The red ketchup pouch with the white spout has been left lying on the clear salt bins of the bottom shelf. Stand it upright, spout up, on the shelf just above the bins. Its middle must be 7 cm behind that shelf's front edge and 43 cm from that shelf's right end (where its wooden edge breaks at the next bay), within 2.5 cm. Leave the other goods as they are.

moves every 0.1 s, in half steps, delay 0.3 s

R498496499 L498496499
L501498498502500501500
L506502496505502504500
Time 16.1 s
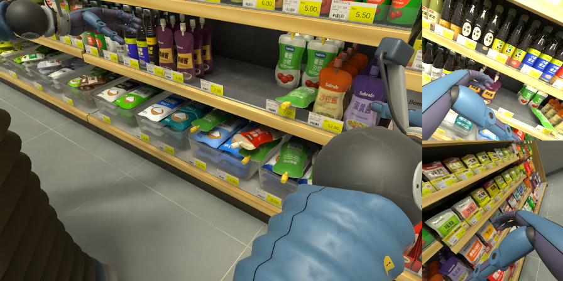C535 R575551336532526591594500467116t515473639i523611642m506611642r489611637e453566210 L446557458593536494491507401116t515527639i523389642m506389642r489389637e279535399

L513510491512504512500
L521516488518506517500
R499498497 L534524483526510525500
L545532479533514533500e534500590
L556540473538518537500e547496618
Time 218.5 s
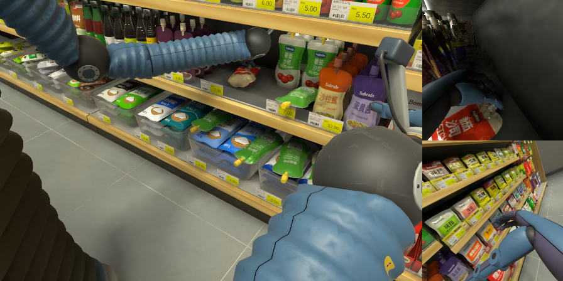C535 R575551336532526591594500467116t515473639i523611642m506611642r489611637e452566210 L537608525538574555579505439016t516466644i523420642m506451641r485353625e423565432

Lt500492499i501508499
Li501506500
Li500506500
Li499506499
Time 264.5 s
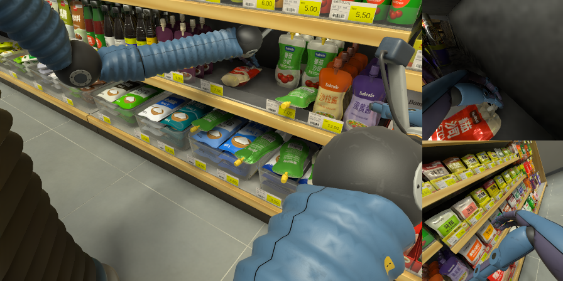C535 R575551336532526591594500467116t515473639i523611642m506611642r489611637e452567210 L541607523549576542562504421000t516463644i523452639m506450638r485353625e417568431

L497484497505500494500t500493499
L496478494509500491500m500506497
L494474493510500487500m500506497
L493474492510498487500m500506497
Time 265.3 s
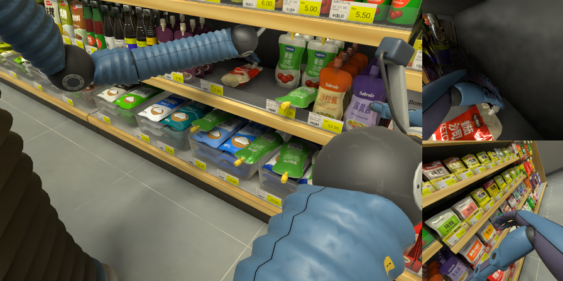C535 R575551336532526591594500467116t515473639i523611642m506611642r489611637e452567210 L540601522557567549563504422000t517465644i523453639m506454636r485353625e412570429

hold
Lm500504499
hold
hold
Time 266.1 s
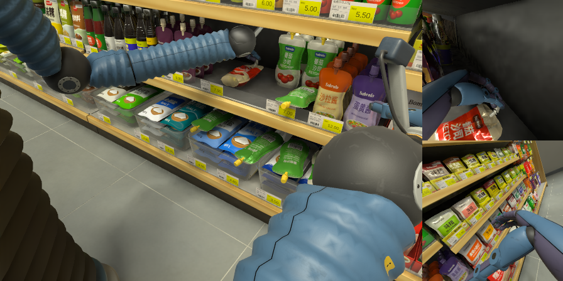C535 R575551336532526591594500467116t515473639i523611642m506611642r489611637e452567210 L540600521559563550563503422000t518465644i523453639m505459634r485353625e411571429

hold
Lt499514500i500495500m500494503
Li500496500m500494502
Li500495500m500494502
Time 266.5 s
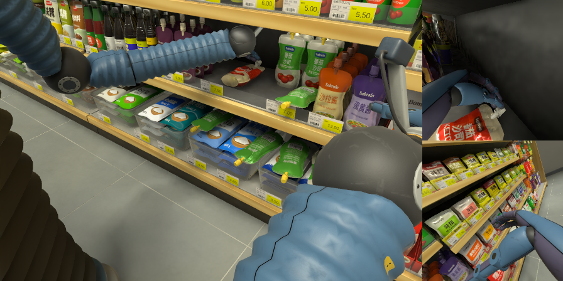C535 R575551336532526591594500467116t515473639i523611642m506611642r489611637e452567210 L540600521559563550563503422000t516464644i523453639m505458636r485353625e411571429

Li499494501m500494502
Li499494502m500494502
Lt499502500i500493502m501494502
Li500494501m501494502
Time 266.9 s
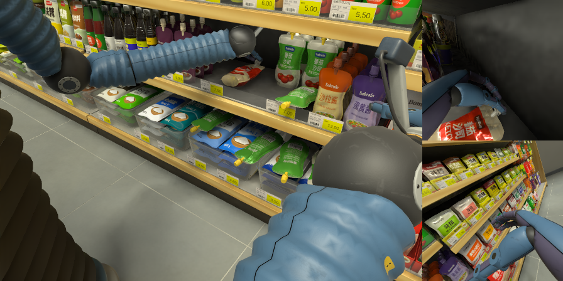C535 R575551336532526591594500467116t515473639i523611642m506611642r489611637e452567210 L540600521559563550563503422013t516477644i522447639m505451638r485353625e411571428

Li500495501m500494502
Li500494501m500494502
Li501494501m500494501
Li501495500m500494501
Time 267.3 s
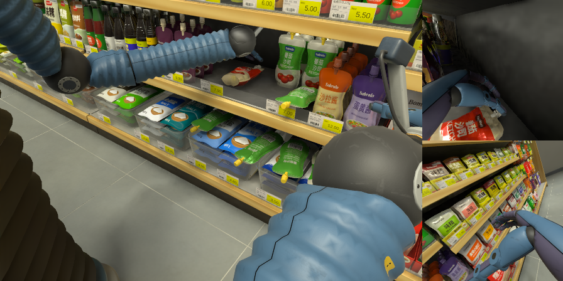C535 R575551336532526591594500467116t515473639i523611642m506611642r489611637e452567210 L540599521559563550563503422022t515478644i522439641m506443641r485353625e411571429

Li501496500
hold
hold
L502500501499500502500
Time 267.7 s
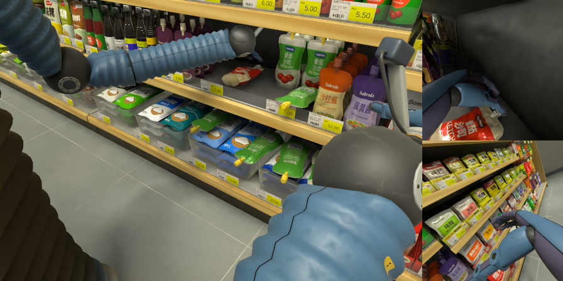C535 R575551336532526591594500467116t515473639i523611642m506611642r489611637e452567210 L540599521559563550563503422030t515479644i523432642m506436642r485353625e411571429

L504504502498502505500
L508508502493504510500
L510512502491504511500
L510512502492504512500
L505514502492504512500
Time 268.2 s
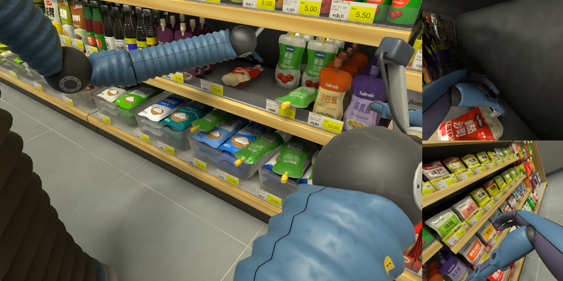C535 R575551336532526591594500467116t515473639i523611642m506611642r489611637e452567210 L541601522558566549562504421030t515479644i523431642m506436642r485353625e412570429

L505510502493504510500
L504508502494504508500
L502506501494502508500
L499504502495502506500e519498493
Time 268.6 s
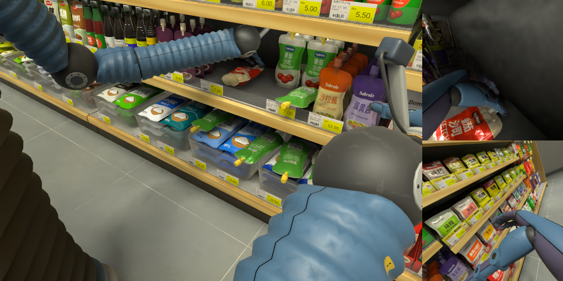C535 R575551336532526591594500467116t515473639i523611642m506611642r489611637e452567210 L543605522553573543559504419030t515479644i523431642m506436642r485353625e416568431

L500500500
hold
hold
hold
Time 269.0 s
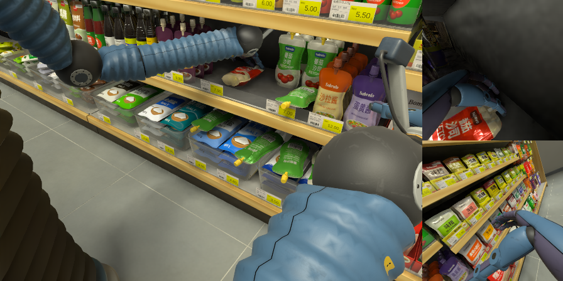C535 R575551336532526591594500467116t515473639i523611642m506611642r489611637e452567210 L543608523550578539557504418030t515479644i523431642m506436642r485353625e418568430

Lt500494500m500505500
Lt500488500m501504501
Lt500488499m501504501
Lt500490499m500504501
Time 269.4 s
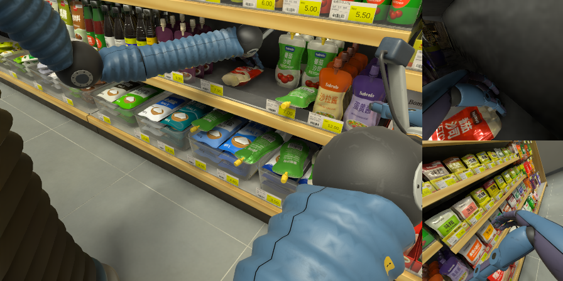C535 R575551336532526591594500467116t515473639i523611642m506611642r489611637e452567210 L543608522550578539557504418030t515478644i523431642m506436642r485353625e418568430

Lm500504501
Lm500505500
Lm500505500
Lm500505500
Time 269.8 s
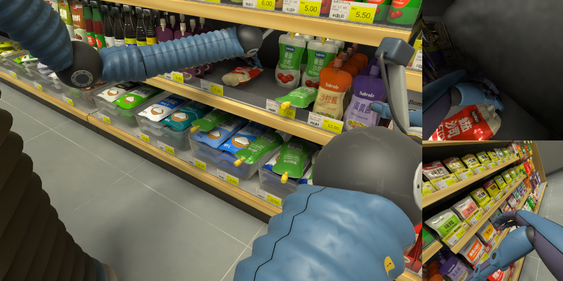C535 R575551336532526591594500467116t515473639i523611642m506611642r489611637e452567210 L543608522550578539557504418016t515466644i523431642m506441644r485353625e418568430

Lm499505499
hold
hold
hold
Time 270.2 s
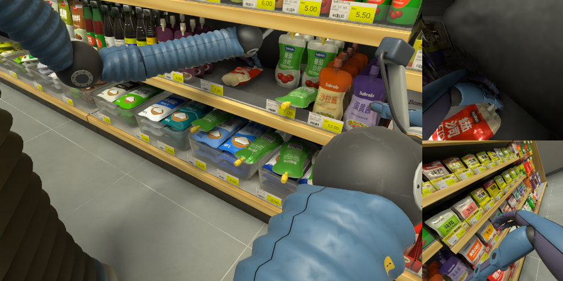C535 R575551336532526591594500467116t515473639i523611642m506611642r489611637e452567210 L543607522550578539557504418013t515466644i523431642m506445644r485353625e418568430

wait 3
Lt500495500i500503500m500500498
Lt501490500i502504501m500508496
Li501506500
Li501507499
Li500507498
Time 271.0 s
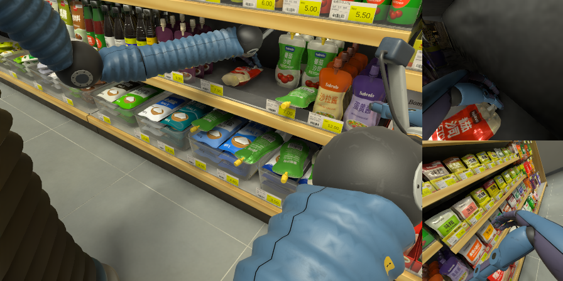C535 R575551336532526591594500467116t515473639i523611642m506611642r489611637e452567210 L543608522550578539557504418008t516463644i524433642m506447643r485353625e418568430

Li500507498
Li499506499
Lt499495499i499505499
Li499505499
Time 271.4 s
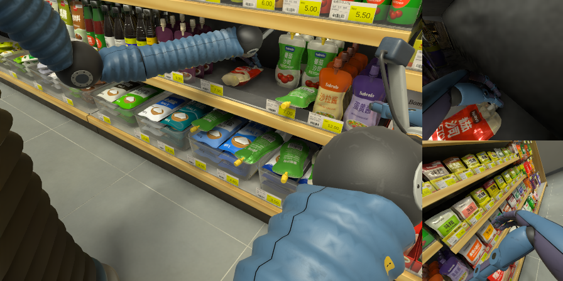C535 R575551336532526591594500467116t515473639i523611642m506611642r489611637e452567210 L543608522550578539557504418000t517461644i525442641m506449642r485353625e418568430

Li499506498
Li499506498
Li499506498
hold
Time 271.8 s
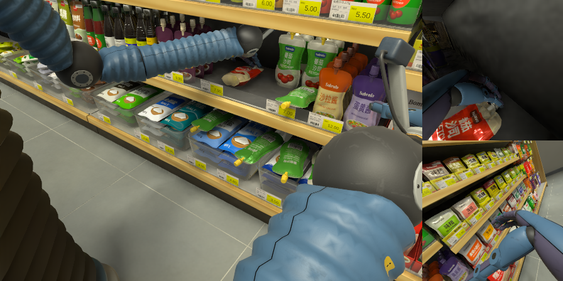C535 R575551336532526591594500467116t515473639i523611642m506611642r489611637e452567210 L543608522550578539557504418000t517462644i523449640m506450642r485353625e418568430

Li498506498
hold
Li498506498
Li499506497
Li499506497
Li499507497
Li498506497
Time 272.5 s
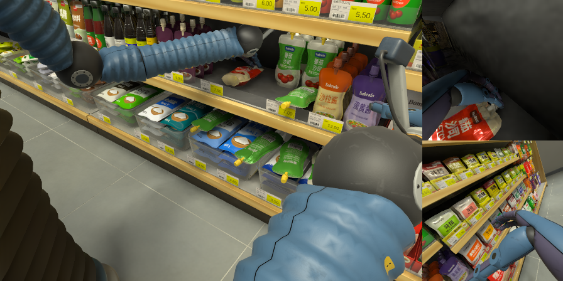C535 R575551336532526591594500467116t515473639i523611642m506611642r489611637e452567210 L543608522550578539557504418000t517463644i523452639m506450642r485353625e418568430

hold
L498494499i498506497
L498490499503500497500
L497484497505500494500
L496478494507498490500
L494474493510498487500
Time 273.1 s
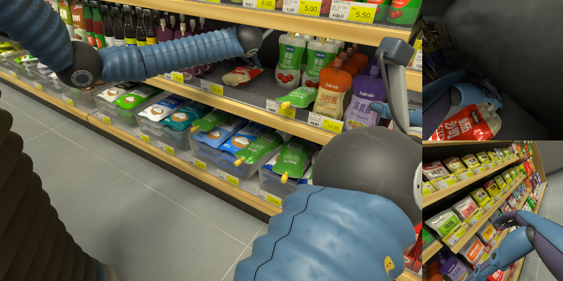C535 R575551336532526591594500467116t515473639i523611642m506611642r489611637e452567210 L543607522550577539557504418000t516463644i522453639m506450642r485353625e418568430

L492474494510500487500
L494476495510500487500
L495476496508498488500
L497482497506500492500
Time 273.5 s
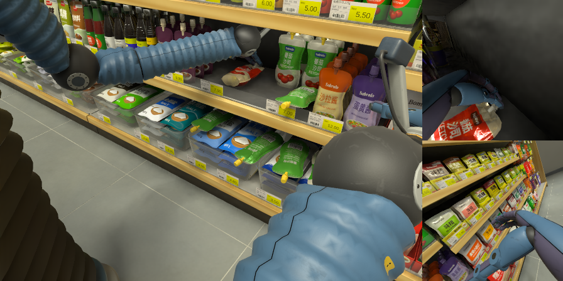C535 R575551336532526591594500467116t515473639i523611642m506611642r489611637e452567210 L543604522555571544558505419000t516463644i522453639m506450642r485353625e414570428

L499486497504500495500
hold
L498494499
hold
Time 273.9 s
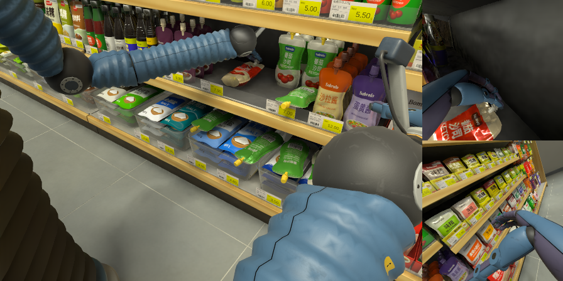C535 R575551336532526591594500467116t515473639i523611642m506611642r489611637e452567210 L542600521560565547559505419000t516464644i522453639m506450642r485353625e412571427

hold
hold
hold
hold
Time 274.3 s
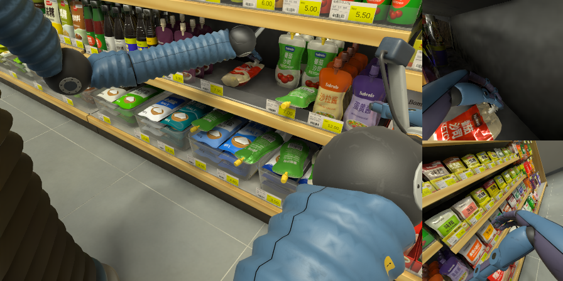C535 R575551336532526591594500467116t515473639i523611642m506611642r489611637e452567210 L542600521560564548559505419000t515464644i522453639m506450642r485353625e411571427

hold
hold
hold
hold
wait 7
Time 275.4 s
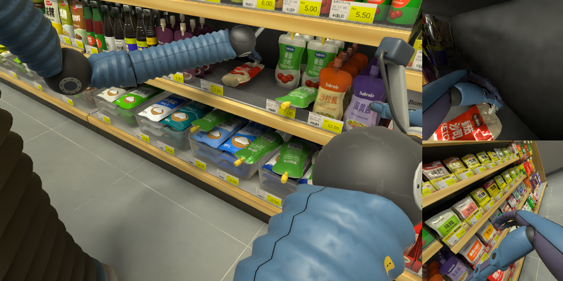C535 R575551336532526591594500467116t515473639i523611642m506611642r489611637e452567210 L542600521560564548559505419000t515464644i522453639m506450642r485353625e412571427

hold
hold
hold
hold
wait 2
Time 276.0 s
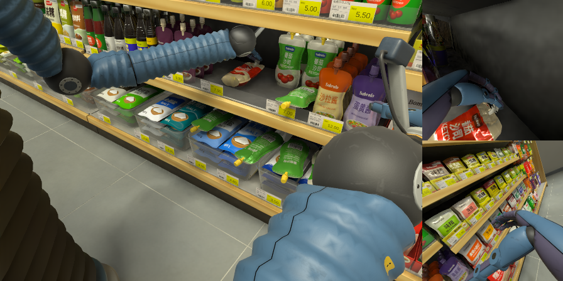C535 R575551336532526591594500467116t515473639i523611642m506611642r489611637e452567210 L542600521560564548559505419000t515464644i522453639m506450642r485353625e412571427

hold
hold
hold
hold
